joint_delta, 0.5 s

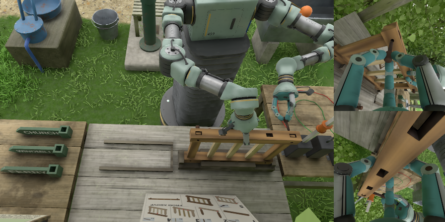R joints 100 15 -90 63 136 -97 -93, 623 -26 1065, 7 30 -95, -99 17 -2, 44, tips 0 -37 147, 24 13 145, -22 14 145. L joints 82 55 -98 133 17 -72 -60, 575 165 1059, 93 -29 -22, 25 8 96, 10, tips 0 12 146, 13 -7 146, -10 -6 146. Torso joints 366. Base. Camera 948 -395 1849, -50 9 -86, 13 99 3

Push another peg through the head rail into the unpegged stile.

R501501500501500500500485t500518494i498491498m501489497 L499481503475501503501490t500488494i483509489m515507491 B500500500
